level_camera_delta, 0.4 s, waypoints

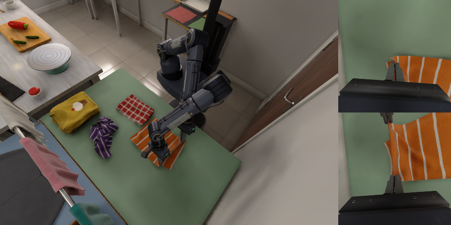R 139 863 344, -3 88 -47, -65 33 68, 2. L 17 861 221, 12 94 -32, -68 32 66, 2. Base. Camera 1747, 6 86 51, 100 -7 0

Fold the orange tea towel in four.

R468476534488500485499 L467476532485500484499 B500500500
